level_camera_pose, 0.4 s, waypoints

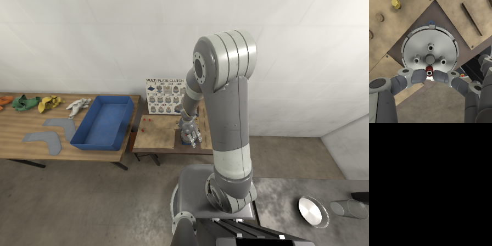R 18 773 410, 0 100 0, 69 0 -73, 9, tips 0 -19 158, 30 101 173, 0 14 160, -30 100 174. Camera 874, 0 84 55, 100 0 0
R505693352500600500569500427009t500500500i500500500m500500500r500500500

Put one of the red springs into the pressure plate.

R505690352500600500569500427018t500497500i500508495m500505499r500508495
